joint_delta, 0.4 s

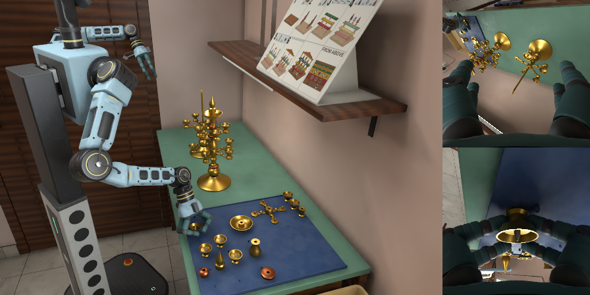R joints -48 20 14 111 -6 -71 12, 158 -483 14, -5 -50 -87, 100 -10 0, 17, tips 19 -15 109, 19 17 110, -19 14 109, -19 -14 109. L joints 116 66 -111 102 132 -72 -95, 460 200 420, -2 -59 -81, 56 66 -50, 112, tips 19 66 131, 19 -66 131, -19 -66 131, -19 66 131. Torso joints 850. Base. Camera -369 -1130 782, 63 63 -45, 71 -71 -1

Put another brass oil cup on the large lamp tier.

R493501506514505492497483t500505497i500493495m500495496r500505496 B500500500
